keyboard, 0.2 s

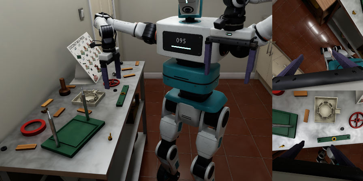R -154 485 1050, 0 100 0, 39 0 92, 117. L 297 337 722, 0 100 0, -77 0 64, 128. Base. Camera 641, -3 46 89, 100 7 0

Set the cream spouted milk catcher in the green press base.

B 38 0 0.0
